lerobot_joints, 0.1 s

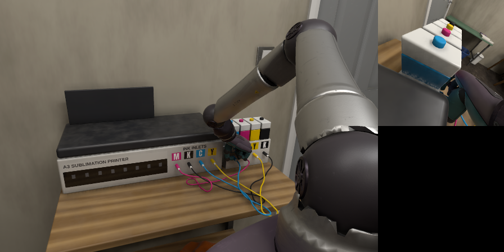R joints 41 67 37 79 91 -65 -38, 592 -286 845, 18 -4 -98, -24 -97 -1, 7, tips 16 31 106, 18 62 108, 7 44 64, -10 42 57, -22 41 52. Torso joints 726. Base. Camera -62 277 1296, 82 -45 -35, -48 -88 2
{"j1.pos": 40.9, "j2.pos": 67.5, "j3.pos": 37.1, "j4.pos": 79.1, "j5.pos": 90.6, "j6.pos": -64.6, "j7.pos": -38.0, "grip.pos": 7, "thumb_x.pos": 15.8, "thumb_y.pos": 30.7, "thumb_z.pos": 105.6, "index_x.pos": 18.0, "index_y.pos": 61.8, "index_z.pos": 108.0, "middle_x.pos": 6.6, "middle_y.pos": 44.1, "middle_z.pos": 64.0, "ring_x.pos": -10.1, "ring_y.pos": 42.0, "ring_z.pos": 56.8, "little_x.pos": -22.0, "little_y.pos": 41.0, "little_z.pos": 51.7, "t1.pos": 725.7, "forward.pos": 0.0, "left.pos": 0.0, "turn_left.pos": 0.0}

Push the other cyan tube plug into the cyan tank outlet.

{"j1.pos": 43.5, "j2.pos": 61.5, "j3.pos": 38.6, "j4.pos": 86.3, "j5.pos": 91.0, "j6.pos": -63.8, "j7.pos": -37.7, "grip.pos": 10, "thumb_x.pos": 16.3, "thumb_y.pos": 29.4, "thumb_z.pos": 105.9, "index_x.pos": 17.0, "index_y.pos": 65.4, "index_z.pos": 108.1, "middle_x.pos": 6.6, "middle_y.pos": 42.6, "middle_z.pos": 71.3, "ring_x.pos": -10.1, "ring_y.pos": 41.2, "ring_z.pos": 61.7, "little_x.pos": -20.9, "little_y.pos": 39.4, "little_z.pos": 56.3, "t1.pos": 725.8, "forward.pos": 0.1, "left.pos": -0.1, "turn_left.pos": 0.0}
